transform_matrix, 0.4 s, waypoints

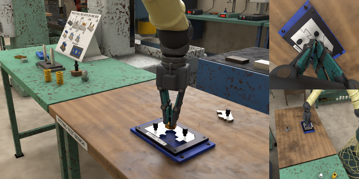R 610 -512 74, 0 0 -100, 30 -95 0, 8. Camera 11 -863 406, 73 59 -35, 63 -78 -1
matrix: 0.953 0.302 -0.003 0.610 0.302 -0.953 -0.002 -0.512 -0.004 0.001 -1.000 0.074; gripper: 0.008

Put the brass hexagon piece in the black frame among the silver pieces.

matrix: 0.953 0.302 -0.001 0.609 0.302 -0.953 -0.003 -0.512 -0.002 0.003 -1.000 0.065; gripper: 0.000
